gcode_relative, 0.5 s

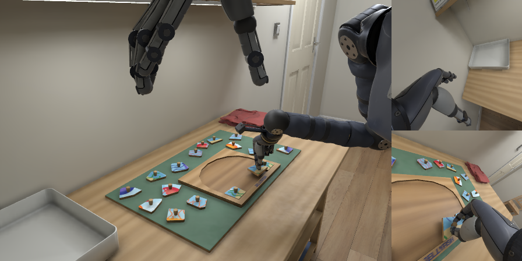R 234 -435 55, 0 0 -100, -9 -100 0, 1, tips 15 34 124, 16 58 126, 7 44 67, -10 41 59, -21 41 54. L 507 138 483, 0 0 -100, -100 0 0, 96, tips 15 12 123, 21 -106 124, 4 -106 125, -13 -107 122, -28 -104 102. Base. Camera 549 436 543, -10 -92 -37, -99 12 -1

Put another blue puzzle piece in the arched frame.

T1 G91 G1 X-1.0 Y-0.2 Z-4.4 A0.0 B0.0 C1.8 S0.0
